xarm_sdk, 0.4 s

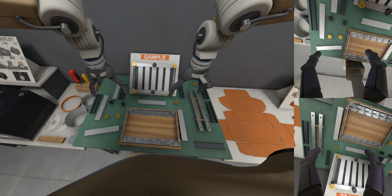R 346 -222 251, 0 0 -100, 0 100 0, 120, tips 0 -69 147, 0 68 147. L 393 117 253, 0 0 -100, 2 -100 0, 119, tips 0 68 147, 0 -68 147. Base. Camera 90 -11 598, 58 -8 -81, -14 -99 0
right.set_servo_cartesian([345.9, -221.9, 250.9, 179.9, -0.1, 180.0])
right.set_gripper_position(809)
right.move_thumb(0.0, -68.7, 146.7)
right.move_index(0.0, 68.0, 147.3)
left.set_servo_cartesian([393.4, 117.2, 253.0, -179.9, 0.1, 1.1])
left.set_gripper_position(805)
left.move_thumb(0.0, 68.3, 146.7)
left.move_index(0.0, -67.7, 147.3)
base.move(0.0, 0.0, 0.0)

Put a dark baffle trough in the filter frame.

right.set_servo_cartesian([344.3, -251.2, 228.4, 179.8, -0.2, 177.9])
right.set_gripper_position(614)
right.move_thumb(0.0, -56.2, 146.4)
right.move_index(0.0, 49.9, 147.0)
left.set_servo_cartesian([406.1, 137.3, 230.5, -180.1, 1.6, 20.2])
left.set_gripper_position(614)
left.move_thumb(0.0, 56.2, 146.3)
left.move_index(0.0, -50.0, 146.9)
base.move(0.2, 0.0, 0.0)
